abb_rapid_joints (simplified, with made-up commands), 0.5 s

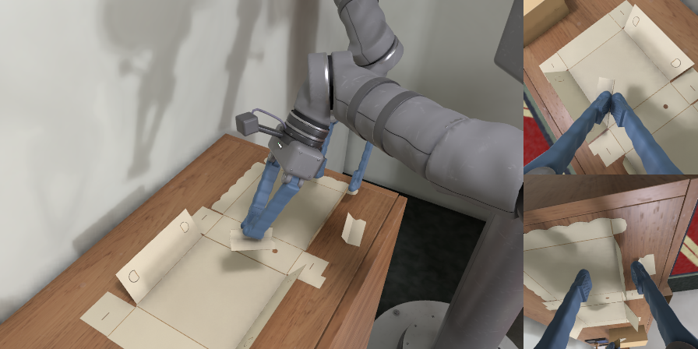R joints 100 37 -128 131 -147 53 -130, 431 -74 861, 31 33 -89, -73 68 -1, 60. L joints 83 21 -95 95 86 -108 -69, 628 84 918, 49 20 -85, 4 -98 -21, 0. Camera 712 566 1426, -15 -76 -63, -98 20 0
T_ROB_R: MoveAbsJ [100.3,37.4,-127.7,130.5,-147.0,53.5,-129.9], v10, fine, tool0;
T_ROB_R: g_MoveTo 60.0;
T_ROB_L: MoveAbsJ [83.0,21.0,-94.5,95.2,85.6,-107.5,-69.4], v10, fine, tool0;
T_ROB_L: g_MoveTo 0.0;

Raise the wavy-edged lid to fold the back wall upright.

T_ROB_R: MoveAbsJ [98.1,37.7,-127.4,132.6,-152.4,55.2,-126.9], v40, fine, tool0;
T_ROB_R: g_MoveTo 29.6;
T_ROB_L: MoveAbsJ [84.5,22.3,-98.1,99.2,94.1,-114.9,-54.8], v150, fine, tool0;
